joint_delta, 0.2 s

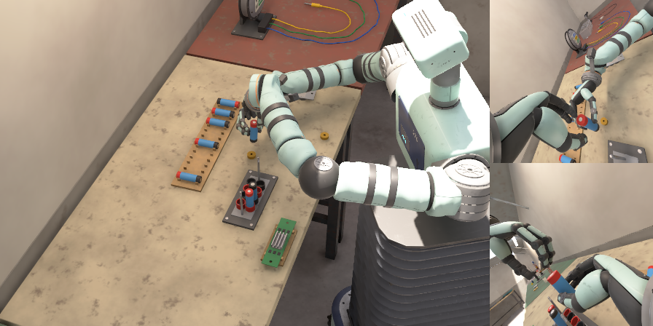R joints 2 51 1 112 135 -41 24, 447 -241 151, 4 100 -8, 100 -4 6, 16, tips 13 24 104, 18 52 105, 3 53 105. L joints 105 13 -70 74 108 -67 27, 444 -215 210, -1 0 -100, -27 96 0, 30, tips 13 -18 104, 18 -61 105, 3 -60 105. Torso joints 246. Base. Camera 625 1115 1422, -8 -70 -71, -99 16 -5

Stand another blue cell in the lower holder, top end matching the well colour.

R480492492530483553523485t502518494i500488496m500495498 L492476501478493506472501t500500500i500500500m500500500 B500500500
